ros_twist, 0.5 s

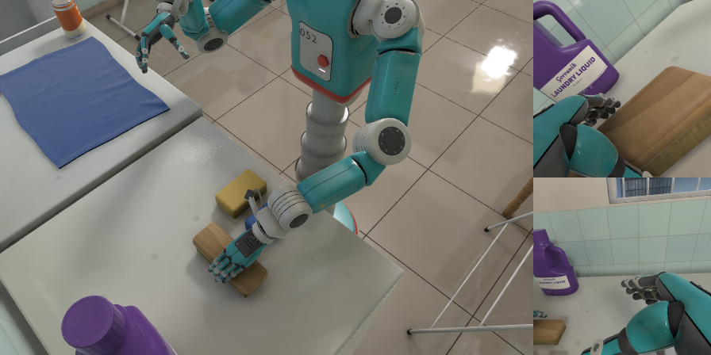R 377 -116 262, 31 79 -53, 94 -34 4, 63, tips 10 -8 81, 14 69 82, 3 70 83, -8 70 80, -19 69 68. L 501 163 31, 20 -29 -94, -98 1 -21, 63, tips 10 11 79, 14 -73 80, 2 -74 80, -8 -75 78, -18 -72 65. Camera 671 448 729, -41 -43 -81, -70 71 -2

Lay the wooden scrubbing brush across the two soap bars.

right_twist: {linear: {x: 0.000, y: 0.000, z: 0.000}, angular: {x: 0.00, y: 0.00, z: 0.00}}
right_gripper: {position: 0.063}
right_thumb: {thumb_x: 0.000, thumb_y: 0.000, thumb_z: 0.000}
right_index: {index_x: 0.000, index_y: 0.000, index_z: 0.000}
right_middle: {middle_x: 0.000, middle_y: 0.000, middle_z: 0.000}
right_ring: {ring_x: 0.000, ring_y: 0.000, ring_z: 0.000}
right_little: {little_x: 0.000, little_y: 0.000, little_z: 0.000}
left_twist: {linear: {x: 0.000, y: 0.000, z: 0.000}, angular: {x: 0.00, y: 0.00, z: 0.00}}
left_gripper: {position: 0.044}
left_thumb: {thumb_x: 0.000, thumb_y: -0.019, thumb_z: 0.005}
left_index: {index_x: 0.000, index_y: 0.023, index_z: 0.006}
left_middle: {middle_x: 0.000, middle_y: 0.028, middle_z: 0.004}
left_ring: {ring_x: 0.000, ring_y: 0.035, ring_z: 0.005}
left_little: {little_x: -0.001, little_y: 0.012, little_z: 0.009}
